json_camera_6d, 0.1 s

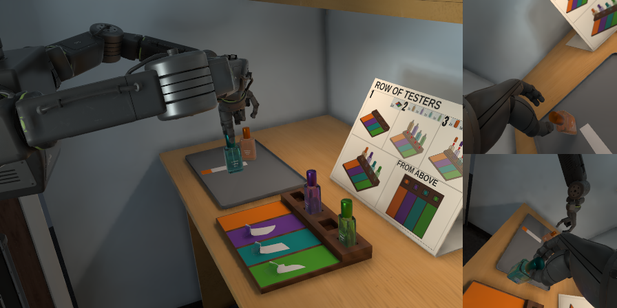R -2 -42 1118, 14 91 39, -14 -37 92, 16, tips 13 25 104, 20 55 105, 5 53 105, -9 35 47, -18 35 43. L 42 -119 1433, 11 91 39, -95 21 -22, 39, tips 13 -14 104, 20 -65 105, 5 -66 106, -8 -33 56, -18 -33 50. Base. Camera 604, -12 -91 -39
{"right": {"position": [-0.002, -0.042, 1.118], "rotation": [-0.980, 0.184, -0.071, -0.136, -0.370, 0.919], "gripper": 0.016, "thumb": [0.013, 0.025, 0.104], "index": [0.020, 0.055, 0.105], "middle": [0.005, 0.053, 0.105], "ring": [-0.009, 0.035, 0.047], "little": [-0.018, 0.035, 0.043]}, "left": {"position": [0.042, -0.119, 1.433], "rotation": [0.286, 0.346, -0.894, -0.951, 0.214, -0.222], "gripper": 0.039, "thumb": [0.013, -0.014, 0.104], "index": [0.020, -0.065, 0.105], "middle": [0.005, -0.066, 0.106], "ring": [-0.008, -0.033, 0.056], "little": [-0.018, -0.033, 0.050]}, "base": [0.000, 0.000, 0.000]}

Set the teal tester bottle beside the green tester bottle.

{"right": {"position": [0.008, -0.066, 1.096], "rotation": [-0.990, 0.129, 0.051, -0.003, -0.389, 0.921], "gripper": 0.001, "thumb": [0.013, 0.038, 0.100], "index": [0.019, 0.048, 0.104], "middle": [0.005, 0.046, 0.102], "ring": [-0.009, 0.035, 0.047], "little": [-0.018, 0.035, 0.043]}, "left": {"position": [0.042, -0.119, 1.433], "rotation": [0.286, 0.346, -0.894, -0.951, 0.214, -0.222], "gripper": 0.039, "thumb": [0.012, -0.013, 0.105], "index": [0.020, -0.065, 0.105], "middle": [0.005, -0.066, 0.105], "ring": [-0.008, -0.033, 0.056], "little": [-0.018, -0.033, 0.050]}, "base": [0.000, 0.000, 0.000]}
